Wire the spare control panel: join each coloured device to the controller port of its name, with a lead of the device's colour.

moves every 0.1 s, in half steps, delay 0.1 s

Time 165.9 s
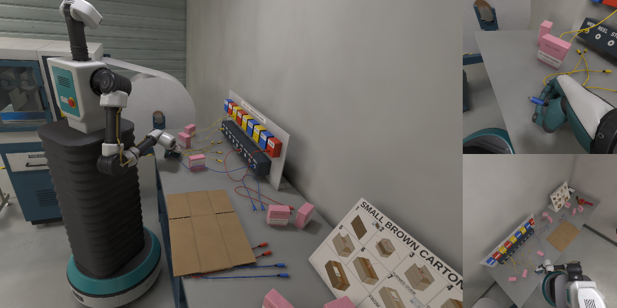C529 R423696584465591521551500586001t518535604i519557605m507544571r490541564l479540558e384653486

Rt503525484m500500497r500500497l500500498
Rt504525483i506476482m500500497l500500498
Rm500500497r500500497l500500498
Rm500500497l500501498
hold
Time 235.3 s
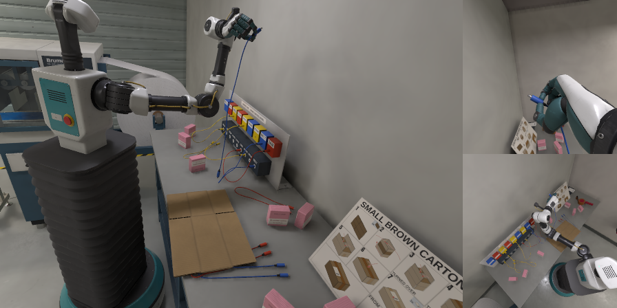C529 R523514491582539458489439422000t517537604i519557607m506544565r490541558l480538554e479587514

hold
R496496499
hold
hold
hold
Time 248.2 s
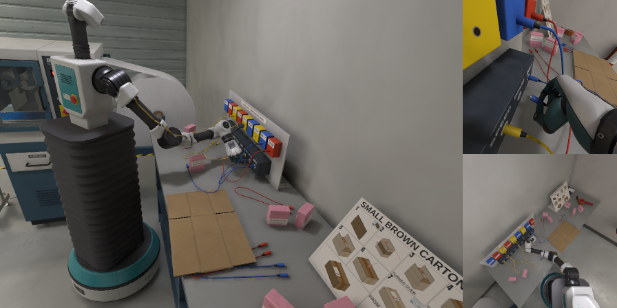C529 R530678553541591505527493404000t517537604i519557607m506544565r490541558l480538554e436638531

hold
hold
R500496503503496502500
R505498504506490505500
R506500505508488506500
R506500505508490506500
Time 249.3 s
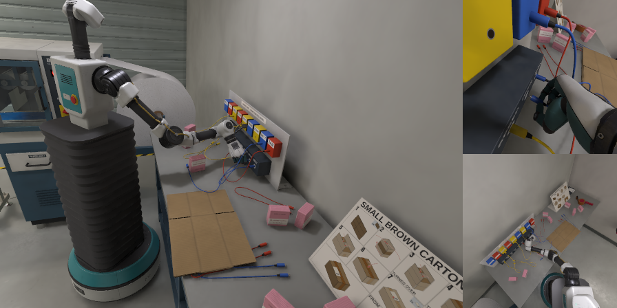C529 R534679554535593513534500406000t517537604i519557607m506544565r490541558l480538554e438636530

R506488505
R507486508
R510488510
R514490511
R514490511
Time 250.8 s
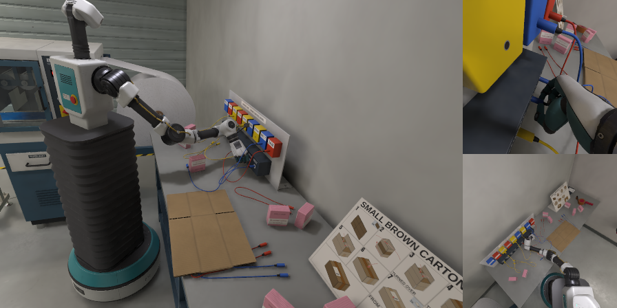C529 R537678555535593513534500406000t516537604i518558607m506544565r490541558l480538554e440635534

hold
R493494502
hold
R494494501
hold
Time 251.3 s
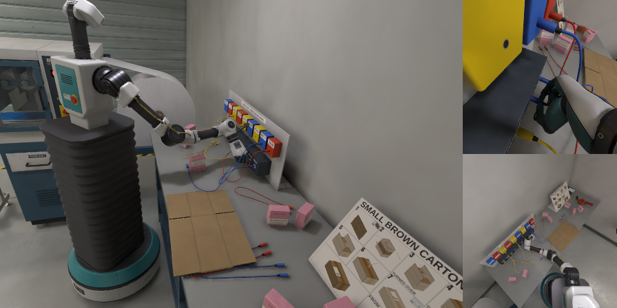C529 R536678555535593513535500406000t517537605i518557607m506544565r490541558l480538554e439635532

hold
Rt502512493i503486492l500500501
Rt499500500i500499500l500500501
R497494500t500498500i500502500l501500500
R496494502498500496500t500496500i499504499l501500500
R490478503491494485500t500491500i499508499m500500502r500500502l500500501
R480458502484488472500t500491501i499508499m500499506l500500502
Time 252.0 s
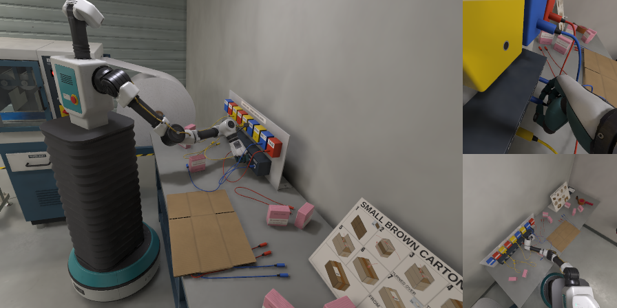C529 R536678555536593513535500406003t517534605i518560608m506544565r490541558l479538554e439635533

R450442489474488462500t500495501i499505500m500500506r500499506
R420432476468492457500t501499501m500500506l500500502
R400426462466494458500m500500504r500500504
R399422457468494463500m500500503r500500502l500500502
R411414455467492464500r500500502
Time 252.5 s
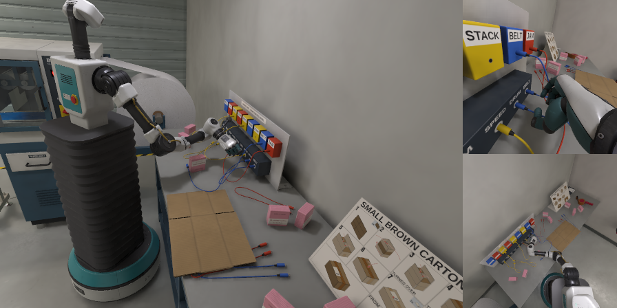C529 R523664551561579498537468413014t517526606i517568607m506543573r490540564l479538557e429642516

R420404463463488466500
R426396480457480467500l500501501
R429400503455472470500
R438420537451462482500
R449444569448452498500
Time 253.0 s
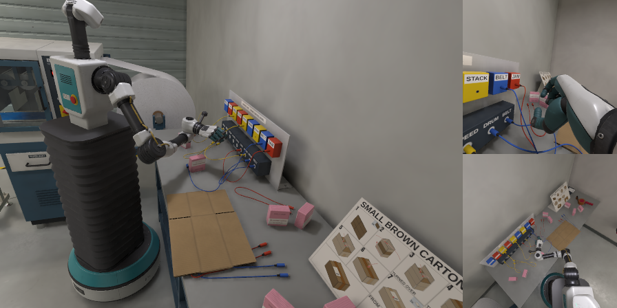C529 R504640543583554487534432435014t517527606i517568607m506543574r490540566l478539559e424638494

R457466594447448509500
R465480602450446515500
R471490605452448519500
R475496603454448520500
R478500597460452519500
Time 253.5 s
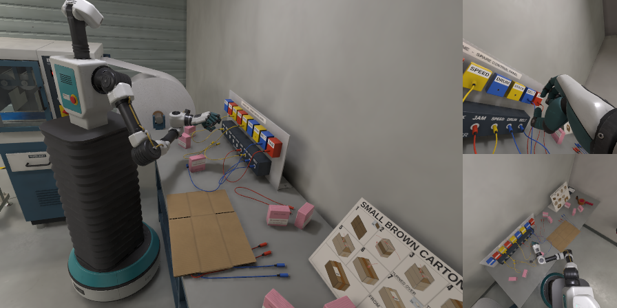C529 R493631565582557499557418489014t517527606i517568607m506543574r490540566l478539559e419640492

R479504588464454517500
R481506579466458517500
R483508573466458517500
R484510569468460515500
R485508562473464512500
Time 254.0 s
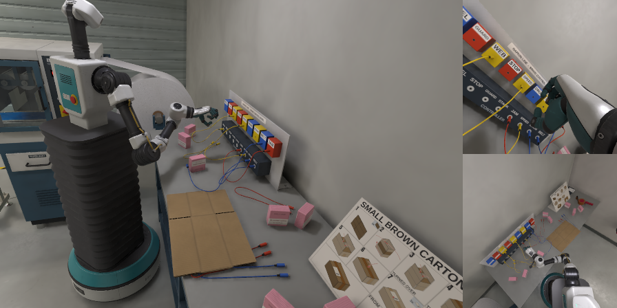C529 R488633586571570508563432538014t517527606i517568607m506543574r490540566l478539559e416647503

R485506552480468510500
R486502540485474506500
R489500524492484504500
R494498511
hold
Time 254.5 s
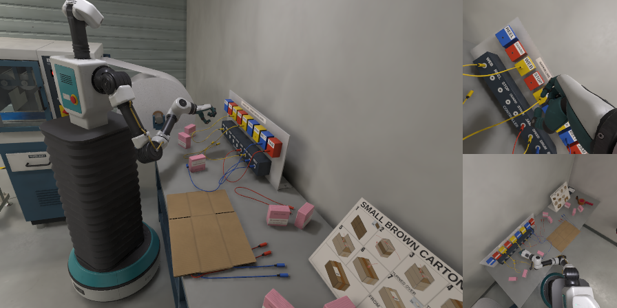C529 R485636598563577512555446563014t517527606i517568607m506543574r490540566l478539559e416649511

hold
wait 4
R498498503
hold
hold
R499498502
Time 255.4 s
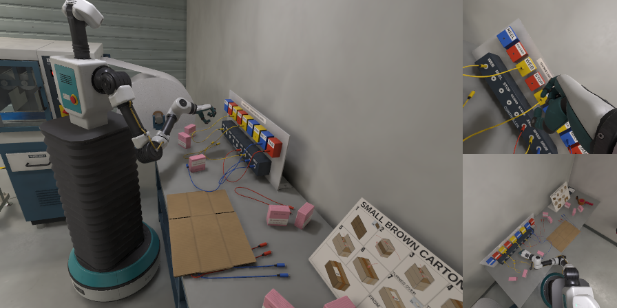C529 R485636598563577512555446564014t517527606i517568607m506543574r490540566l478539559e416650512

hold
B500500505
B500501519
B500501537
B500501550
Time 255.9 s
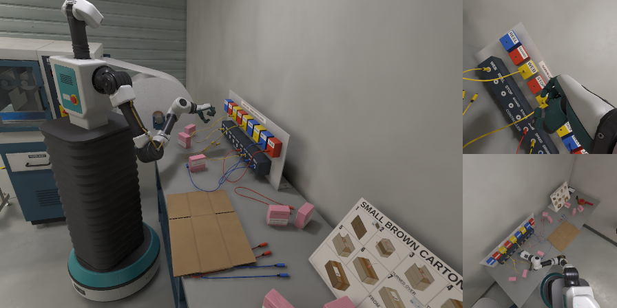C529 R483636603562577514552446565014t517527606i517568607m506543574r490540566l478539559e417649513

B500501552
B500502544
B500501527
hold
hold
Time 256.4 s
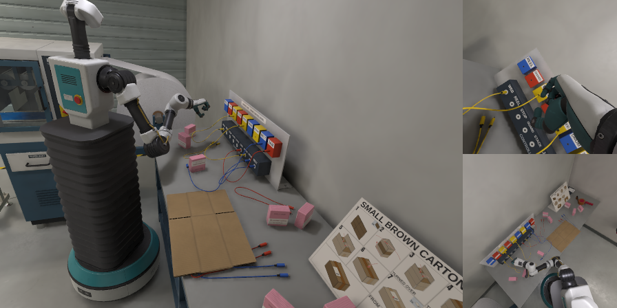C529 R473636624559577523542446573014t517527606i517568607m506543574r490540566l478539559e421650526

hold
R497496500498500499500
hold
hold
hold
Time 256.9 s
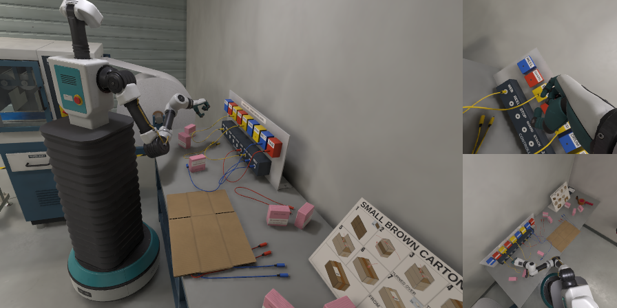C529 R473636624560577522542446573014t517527606i517568607m506543574r490540566l478539559e421650527

hold
R497498500
hold
R498498503497498500500
R494508511490488503500
R490522520481474505500
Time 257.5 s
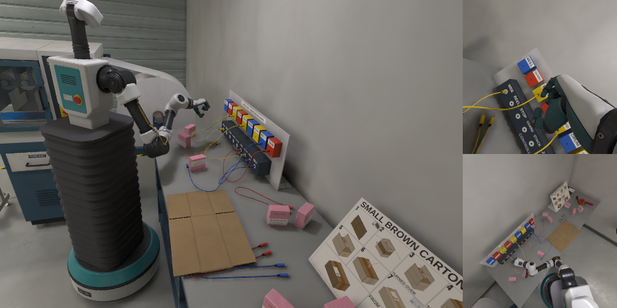C529 R473636624560577522542446573014t517527606i517568607m506543574r490540566l478539559e421650527

R485536526471460508500
R481542528465450508500
R479542524464444510500
R476542517464442510500
R478538506467444510500
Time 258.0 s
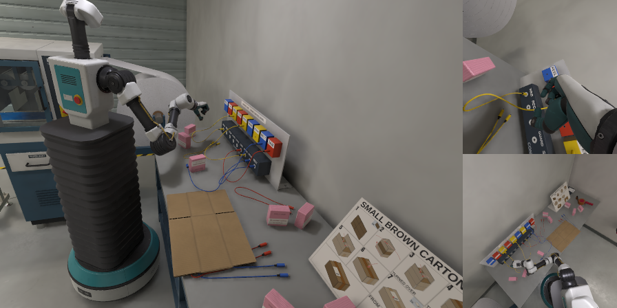C529 R469645629547586521515469594014t517527606i517568607m506543574r490540566l478539559e431643525

R478536496467446510500
R478532486469444511500
R477530477469444511500
R478530463470442512500
R480530451470440512500
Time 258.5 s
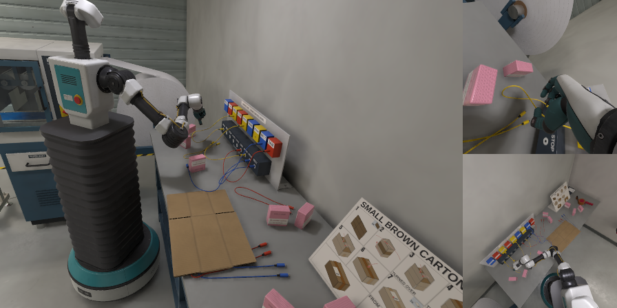C529 R464656627531594513469497595014t517527606i517568607m506543574r490540566l478539559e445628522

R481532434470436512500
R482532420470434512500
R484532401470430515500
R487534390472430516500
R493538383475430516500
